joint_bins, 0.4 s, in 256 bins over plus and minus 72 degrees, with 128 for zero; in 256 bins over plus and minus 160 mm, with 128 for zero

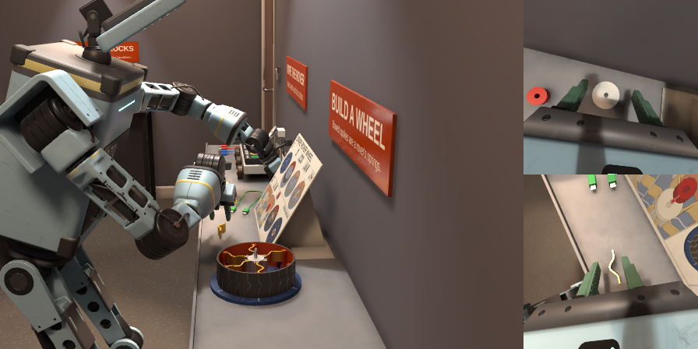R joints 57 0 -67 98 -139 80 -3, 360 162 61, 7 50 -86, 99 -17 -1, 39. L joints 94 66 -104 77 -111 27 34, 593 526 47, 61 4 -79, 9 -100 2, 78. Torso joints 467. Camera 496 -1443 630, -1 96 -27, 100 1 0

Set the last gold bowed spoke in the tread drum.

126 129 127 125 129 123 124 69 128 128 128 128 128 128 128 182 128
